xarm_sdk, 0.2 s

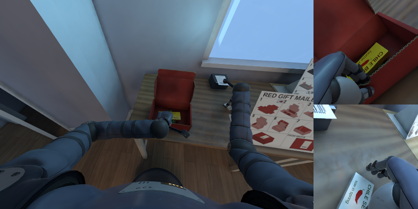R 630 -485 831, 1 -2 -100, 50 -87 2, 96, tips 15 -12 123, 21 106 124, 4 107 125, -13 106 122, -28 105 102. L 416 -30 855, 10 -2 -99, -97 22 -11, 0, tips 17 -41 124, 21 -53 125, 5 -52 125, -12 -50 121, -27 -50 109. Base. Head 5 52. Camera 125 6 1405, 61 5 -79, 9 -100 0
right.set_servo_cartesian([629.7, -485.2, 831.0, 178.6, 0.2, 30.0])
right.set_gripper_position(850)
right.move_thumb(15.3, -11.9, 123.1)
right.move_index(21.0, 106.0, 124.1)
right.move_middle(3.9, 106.6, 125.4)
right.move_ring(-12.8, 106.3, 122.0)
right.move_little(-27.9, 104.5, 102.1)
left.set_servo_cartesian([415.6, -30.3, 855.2, -173.8, 0.1, -102.7])
left.set_gripper_position(0)
left.move_thumb(16.7, -41.0, 123.9)
left.move_index(20.6, -53.4, 125.1)
left.move_middle(4.9, -51.9, 124.8)
left.move_ring(-12.1, -50.3, 121.3)
left.move_little(-27.2, -49.9, 109.0)
base.move(0.0, 0.0, 0.0)
head.move(5.0, 51.9)

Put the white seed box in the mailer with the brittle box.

right.set_servo_cartesian([629.9, -485.4, 816.7, 178.5, 0.1, 30.0])
right.move_thumb(15.5, -12.7, 123.5)
right.move_index(20.9, 105.6, 124.2)
right.move_middle(3.9, 105.9, 125.3)
right.move_ring(-12.8, 106.4, 122.0)
right.move_little(-28.2, 104.4, 103.0)
left.set_servo_cartesian([417.0, -33.1, 856.1, -173.9, 0.1, -97.2])
left.move_thumb(18.7, -72.0, 107.9)
left.move_index(19.6, -35.9, 116.6)
left.move_middle(5.0, -44.1, 120.8)
left.move_ring(-11.5, -45.8, 119.9)
left.move_little(-27.1, -50.0, 108.8)
